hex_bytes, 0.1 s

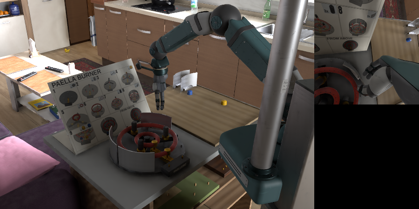R 12 621 1181, 1 74 -68, 15 67 73, 29, tips 16 25 124, 21 69 125, 4 69 125. Base. Camera 751, 0 46 89, 100 -1 0

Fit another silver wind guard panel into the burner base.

7F17F47F1800800800B16800800800800800800800800800800800800
